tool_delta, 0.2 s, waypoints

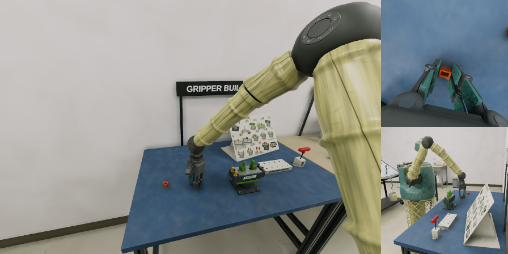R 28 532 508, 0 100 0, -66 1 75, 28. Base. Camera 560, 0 39 92, 100 0 0

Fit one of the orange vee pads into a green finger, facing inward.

R500500500500500500472 B500500500
